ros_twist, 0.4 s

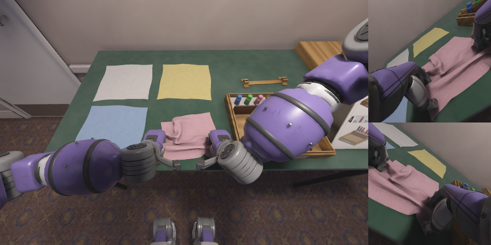R 350 -106 795, 0 -1 -100, 100 -1 0, 47, tips 15 20 124, 21 81 125, 4 82 125, -13 77 122. L 351 83 795, 0 0 -100, -100 -1 0, 47, tips 15 -21 124, 21 -82 125, 4 -84 125, -13 -79 122. Base. Head 0 58. Camera 156 0 1295, 53 0 -85, 0 -100 0

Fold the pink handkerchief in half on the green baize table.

right_twist: {linear: {x: -0.002, y: 0.000, z: 0.000}, angular: {x: 0.00, y: 0.00, z: 0.00}}
right_gripper: {position: 0.031}
right_thumb: {thumb_x: 0.000, thumb_y: 0.004, thumb_z: 0.001}
right_index: {index_x: 0.000, index_y: -0.008, index_z: 0.001}
right_middle: {middle_x: 0.000, middle_y: -0.013, middle_z: 0.000}
right_ring: {ring_x: 0.000, ring_y: -0.015, ring_z: 0.000}
left_twist: {linear: {x: -0.004, y: 0.000, z: 0.002}, angular: {x: 0.00, y: 0.00, z: 0.00}}
left_gripper: {position: 0.043}
left_thumb: {thumb_x: -0.003, thumb_y: 0.031, thumb_z: 0.003}
left_index: {index_x: 0.000, index_y: -0.001, index_z: 0.003}
left_middle: {middle_x: 0.000, middle_y: 0.005, middle_z: 0.002}
left_ring: {ring_x: 0.000, ring_y: -0.003, ring_z: 0.000}
cmd_vel: {linear: {x: 0.000, y: 0.000}, angular: {z: 0.000}}
head: {pan: 0.00, tilt: 0.00}
